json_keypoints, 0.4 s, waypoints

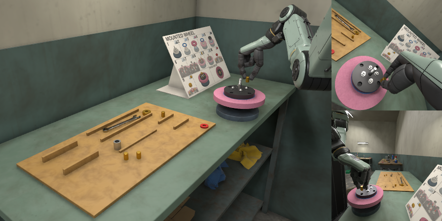R 618 -346 147, 2 0 -100, 95 30 2, 1, tips 20 41 148, 22 69 150, 8 54 76, -14 51 67. Base. Camera -116 556 493, 75 -52 -41, -57 -83 0
{"arm": {"points": [616.0, -346.2, 267.4, 608.2, -348.8, 147.2, 628.0, -342.6, 147.6], "thumb": [19.5, 41.5, 148.0], "index": [21.6, 68.6, 149.6], "middle": [8.1, 54.0, 76.0], "ring": [-13.7, 51.2, 67.3]}, "base": [0.0, 0.0, 0.000]}

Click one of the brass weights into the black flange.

{"arm": {"points": [614.1, -345.1, 255.2, 606.8, -347.6, 135.0, 625.9, -341.6, 135.4], "thumb": [22.0, 54.5, 144.0], "index": [23.5, 56.7, 145.3], "middle": [8.1, 54.0, 75.9], "ring": [-13.7, 51.3, 67.3]}}
